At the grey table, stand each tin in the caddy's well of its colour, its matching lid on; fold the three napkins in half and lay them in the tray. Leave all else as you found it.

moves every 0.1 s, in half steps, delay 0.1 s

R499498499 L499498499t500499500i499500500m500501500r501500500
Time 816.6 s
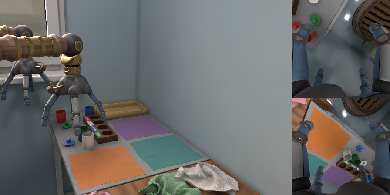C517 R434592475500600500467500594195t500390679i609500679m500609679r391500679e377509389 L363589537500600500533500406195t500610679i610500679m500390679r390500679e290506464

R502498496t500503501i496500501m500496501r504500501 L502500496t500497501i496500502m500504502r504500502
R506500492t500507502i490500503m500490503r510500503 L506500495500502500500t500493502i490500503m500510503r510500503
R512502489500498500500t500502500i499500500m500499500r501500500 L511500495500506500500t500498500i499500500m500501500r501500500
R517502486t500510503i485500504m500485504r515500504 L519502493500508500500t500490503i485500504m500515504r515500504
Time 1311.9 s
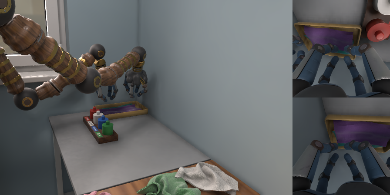C517 R485606619492590543405480526032t500474679i526500679m500526679r475500679e441558497 L446607599512595529472531409030t500525679i525500679m500475679r475500679e359593534

hold
R502496490499504501500 L500498497500504500500
R505496482499508501500e493506498 L500498494500508500500
R509496475500512500500 L502496493501514501500
R511496468500516500500 L503496492501518501500
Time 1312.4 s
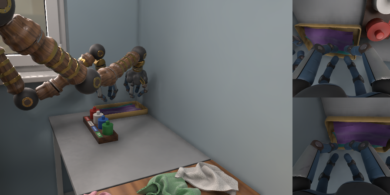C517 R486605618493590543406479529032t500474679i526500679m500526679r475500679e440559497 L446607599513595528469531410030t500525679i525500679m500475679r475500679e359593534

R515496461499520501500 L505496490501520501500
R514496459499522501500 L507496490503520500500
R514496459499522501500 L507496490501520499500
R514496459499520501500 L505496490500520500500
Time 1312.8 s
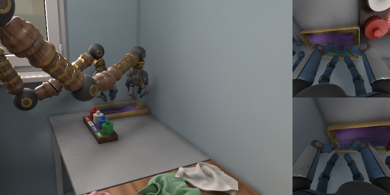C517 R489605609500590543413479544032t500474679i526500679m500526679r475500679e438568490 L448606597517595527454532417030t500525679i525500679m500475679r475500679e358593534

R515496458499520499500 L506496489500522500500
R514496457497520500500t500498500i503500500m500503500r497500500 L507496490500522500500t500502500i502500500m500497500r497500500
R514496457497520500500 L509496489500520500500
R515496455497520500500t500498500r497500500 L512496489500520500500t500502500i503500500
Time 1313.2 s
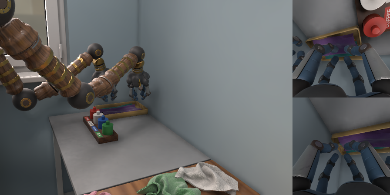C517 R493604600507591542421479558034t500473679i527500679m500527679r473500679e436573485 L450606595521595524441532426032t500526679i526500679m500474679r474500679e357593534

R516498452496522498500t500496500i504500500m500504500r496500500 L513496488499520499500t500504500i504500500m500496500r496500500
R514496454496522498500t500497500i502500500m500502500r497500500 L513494488499520499500t500503500m500498500r498500500
R513496452493520498500t500495500i505500500m500505500r495500500 L514494489499520499500t500505500i505500500m500495500r495500500
R516496452493520498500t500498500i503500500m500503500r497500500 L516496488497522500500t500502500i503500500m500497500r497500500
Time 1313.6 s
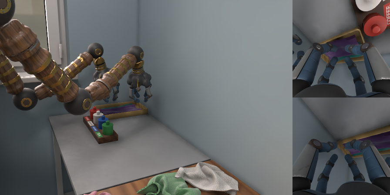C517 R497604589514592537432482571042t500469679i530500679m500530679r470500679e434577481 L453605593525595520430532436040t500530679i530500679m500471679r470500679e358593535

R514496451493522498500t500495500i506500500m500506500r494500500 L517496486497522500500t500505500i505500500m500494500r494500500
R513496449493522498500t500498500i503500500m500503500r497500500 L519496488499520499500t500503500i503500500m500497500r497500500
R513494449492520500500t500494500i506500500m500506500r494500500 L519496488499520499500t500506500i506500500m500494500r494500500
R513496449492520500500t500497500i503500500m500503500r497500500 L517496486497520500500t500502500i503500500m500497500r497500500
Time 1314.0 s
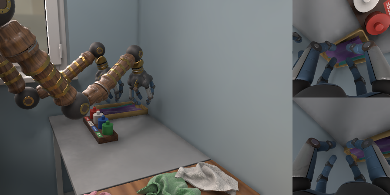C517 R500603578521593530444486582051t500465679i535500679m500535679r465500679e433580477 L457605590528595514420531448050t500535679i534500679m500465679r465500679e360592537

R513496449492520500500t500494500i506500500m500506500r494500500 L519496485497520500500t500506500i506500500m500494500r494500500
R513496449492520500500t500498500i503500500m500503500r497500500 L520494486497520500500t500503500i503500500m500497500r497500500
R513494449492520500500t500494500i506500500m500506500r494500500 L520494486497518500500t500506500i506500500m500494500r494500500
R513496449492520500500t500498500i503500500m500503500r497500500 L520496484497518500500t500502500i503500500m500497500r497500500
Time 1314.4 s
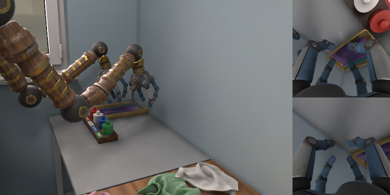C517 R504602567525595521457491590062t500459679i541500679m500541679r459500679e432582475 L462604587529595507413530460060t500540679i540500679m500460679r460500679e363590539

R514496448492520500500t500494500i506500500m500506500r494500500 L519496482497520500500t500506500i506500500m500494500r494500500
R514496448492520500500t500498500i503500500m500503500r497500500 L516494482497518500500t500503500i503500500m500497500r497500500
R513496449494518500500t500494500i506500500m500506500r494500500e497502497 L515494483497518500500t500506500i506500500m500494500r494500500
R511494451494518500500t500498500i502500500m500502500r497500500 L516494482497518500500t500502500i503500500m500497500r497500500
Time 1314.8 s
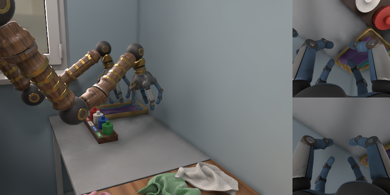C517 R507602555527596512472496596072t500454679i546500679m500546679r454500679e432583473 L466603583530596501408529473071t500546679i545500679m500455679r455500679e366588541

R509494451492518500500t500493500i506500500m500506500r494500500 L516494482497516500500t500506500i507500500m500494500r494500500
R510494449492518500500t500498500i503500500m500503500r498500500 L515494481499516499500t500502500i503500500m500497500r497500500
R513496449493516498500t500494500i507500500m500507500r493500500 L515494481497516497500t500506500i506500500m500494500r494500500
R511494451493516498500t500498500i503500500m500503500r497500500 L516494479496516498500t500502500i503500500m500497500r497500500
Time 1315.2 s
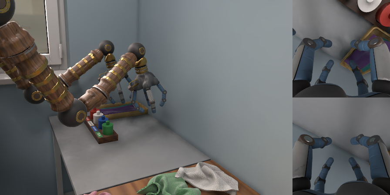C517 R510601544528596503485501599083t500449679i551500679m500551679r449500679e432584470 L470602579530595496405529485081t500551679i551500679m500450679r449500679e368586542

R510492449492518497500t500493500i507500500m500507500r493500500 L516492479497516500500t500506500i506500500m500494500r494500500
R511492451492518497500t500498500i502500500m500502500r498500500e484498512 L516492479496518498500t500502500i503500500m500497500r498500500
R510494449490516498500t500494500i506500500m500506500r494500500e465496530 L515492478496516498500t500507500i506500500m500493500r494500500
R507494452490516498500t500498500i502500500m500502500r498500500e464494534 L515492478496516498500t500502500i502500500m500498500r497500500
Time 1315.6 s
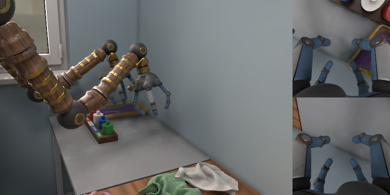C517 R513600532530595494498506600094t500443679i557500679m500557679r443500679e428585472 L474601575529595489404529496092t500556679i556500679m500444679r445500679e371584543

R509492451489516497500t500493500i507500500m500507500r493500500e469492529 L516490479496516498500t500507500i507500500m500494500r493500500
R507492449489516497500t500498500i502500500m500502500r498500500e477492525 L518490478494514497500t500502500i503500500m500498500r497500500
R507494449489516497500t500493500i507500500m500507500r493500500e481494521 L516492476493514498500t500507500i507500500m500493500r493500500
R509494448489516497500t500498500i503500500m500503500r497500500e484494518 L515492475494516500500t500502500i502500500m500497500r497500500
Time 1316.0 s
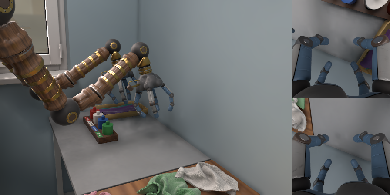C517 R515598521530594484511513599104t500438679i562500679m500562679r438500679e422584476 L478600570529594482405530506102t500561679i561500679m500439679r439500679e375582544

R509492448489516497500t500493500i507500500m500507500r493500500e488492517 L515490475496516498500t500506500i507500500m500493500r493500500
R507492449489516497500t500498500i502500500m500503500r497500500e493492513 L515490475494514497500t500502500i503500500m500497500r498500500
R506492451489514497500t500494500i507500500m500507500r493500500e495494513 L515490475493512498500t500507500i507500500m500493500r493500500
R507492449489514497500t500498500i503500500m500503500r497500500e497494511 L516490476493512498500t500502500i502500500m500498500r498500500
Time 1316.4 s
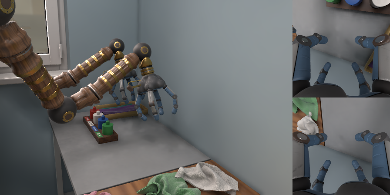C517 R517597510529592475521520596115t500432679i567500679m500567679r433500679e420583478 L481598565527593475406531515113t500566679i566500679m500434679r434500679e377580544

R507492452489514497500t500493500i507500500m500507500r493500500e500494508 L515490475493514498500t500507500i507500500m500493500r493500500
R507492455489512497500t500498500i503500500m500502500r498500500e503494506 L513490476496512498500t500502500i503500500m500497500r497500500
R505494465490510498500t500493500i507500500m500507500r493500500e504496504 L510492482497508500500t500507500i507500500m500493500r493500500
R502496476e504496504 L505494487497506500500
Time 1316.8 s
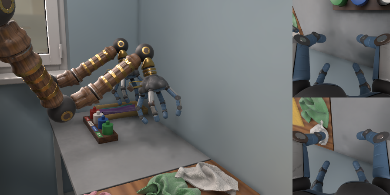C517 R519596498528589464532527591126t500427679i573500679m500573679r427500679e419583479 L485596559525592468408533523124t500572679i572500679m500428679r428500679e382577545

R499498487497504500500t500496500 L502496493t500504500
R497498497499502499500 L499498499499500499500
hold
R499498499
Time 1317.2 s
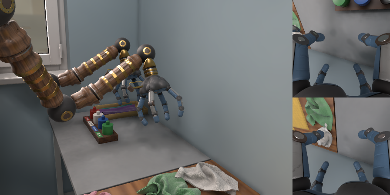C517 R519595496527588461534529589135t500422679i577500679m500577679r423500679e419583479 L486596558524591467409533525133t500577679i576500679m500424679r424500679e382577545

hold
hold
R497500500
L497500500
hold
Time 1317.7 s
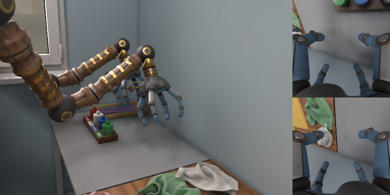C517 R519595496527588461534529589135t500422679i577500679m500578679r423500679e419583479 L486596558524591467409533525133t500577679i576500679m500424679r424500679e382577545

L497498500
hold
hold
hold
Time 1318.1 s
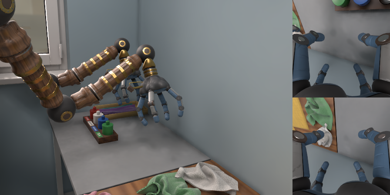C517 R519595496527588461534529589135t500422679i577500679m500578679r423500679e419583479 L486596558524591467409533525133t500577679i576500679m500424679r424500679e382577545

hold
hold
hold
hold
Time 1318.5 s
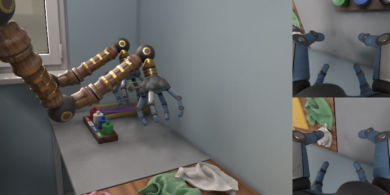C517 R519595496527588461534529589135t500422679i577500679m500578679r423500679e419583479 L486596558524591467409533525133t500577679i576500679m500424679r424500679e382577545

done
